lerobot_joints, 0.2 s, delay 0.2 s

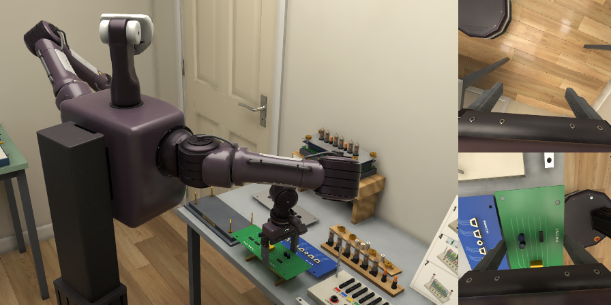R joints 91 65 -117 121 -67 -13 67, 357 -269 872, 0 0 -100, -97 25 0, 99. L joints -11 127 -28 110 -40 22 115, 343 508 967, 0 0 -100, 0 100 0, 110. Torso joints 775. Base. Camera -620 -888 1741, 70 58 -42, 64 -76 1
{"right_j1.pos": 91.2, "right_j2.pos": 65.5, "right_j3.pos": -117.3, "right_j4.pos": 120.7, "right_j5.pos": -66.6, "right_j6.pos": -12.8, "right_j7.pos": 66.7, "right_grip.pos": 90, "left_j1.pos": -11.3, "left_j2.pos": 127.1, "left_j3.pos": -28.0, "left_j4.pos": 110.4, "left_j5.pos": -40.0, "left_j6.pos": 21.6, "left_j7.pos": 114.6, "left_grip.pos": 100, "t1.pos": 774.6, "forward.pos": 0.0, "left.pos": 0.0, "turn_left.pos": 0.0}

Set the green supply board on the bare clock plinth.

{"right_j1.pos": 93.2, "right_j2.pos": 48.6, "right_j3.pos": -112.5, "right_j4.pos": 117.6, "right_j5.pos": -71.1, "right_j6.pos": -7.4, "right_j7.pos": 81.9, "right_grip.pos": 80, "left_j1.pos": -11.9, "left_j2.pos": 126.6, "left_j3.pos": -27.7, "left_j4.pos": 110.2, "left_j5.pos": -39.9, "left_j6.pos": 21.1, "left_j7.pos": 114.5, "left_grip.pos": 100, "t1.pos": 778.5, "forward.pos": -0.1, "left.pos": -0.1, "turn_left.pos": 0.0}
